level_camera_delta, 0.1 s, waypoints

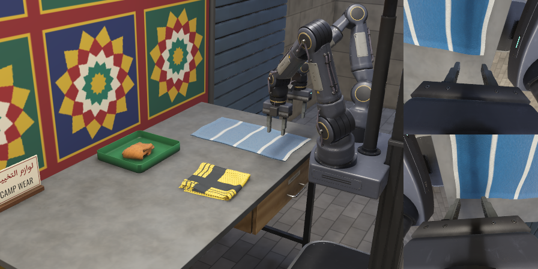R 428 787 2098, 1 100 0, -85 1 52, 50. L 309 787 1904, 0 100 0, 85 0 -52, 50. Base. Camera 1714, 0 39 92, 100 -1 0

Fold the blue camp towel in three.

R500500499501500501500 L500500499500500500500 B500485500
